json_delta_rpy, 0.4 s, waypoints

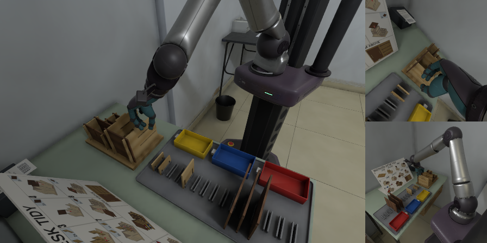R 614 -54 179, -4 6 -100, 51 -86 -7, 14, tips 15 33 124, 24 62 125, 6 62 125, -10 40 66, -21 39 59. Base. Camera 767 361 558, -44 -61 -66, -79 61 -5

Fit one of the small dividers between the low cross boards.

{"arm": {"position": {"x": 0.0, "y": 32.8, "z": -73.7}, "rotation": {"roll": -0.3, "pitch": -0.1, "yaw": -10.3}, "grip": 0.14, "thumb": {"thumb_x": 0.2, "thumb_y": 0.0, "thumb_z": 0.0}, "middle": {"middle_x": 0.0, "middle_y": 0.1, "middle_z": 0.0}, "ring": {"ring_x": -0.1, "ring_y": 0.1, "ring_z": -0.3}, "little": {"little_x": -0.1, "little_y": -0.4, "little_z": 0.4}}, "base": {"forward": -0.1, "left": 0.3, "turn_left": 0.0}}
